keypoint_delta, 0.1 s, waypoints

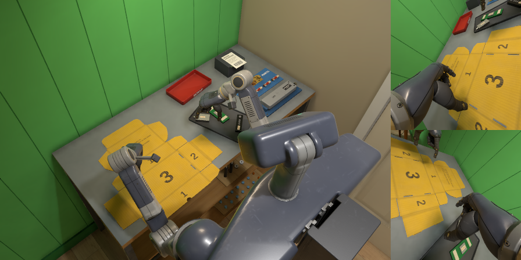R 45 1007 897, -4 100 -1, -99 -3 12, 53, tips 15 0 125, 15 93 127, 6 44 74, -10 40 66, -21 39 60. L -222 1039 689, 1 100 3, 2 3 -100, 54, tips 15 1 125, 15 -92 126, 6 -44 74, -10 -40 66, -21 -39 59. Base. Camera 1147, -1 77 64, 100 1 0

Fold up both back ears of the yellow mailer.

R463512494492501514503500481t500505498i500499498m500500500r500501500l500500500 L473503493487500510519498495t500495499i500505499m500500500r500500500l500500500 B500500500
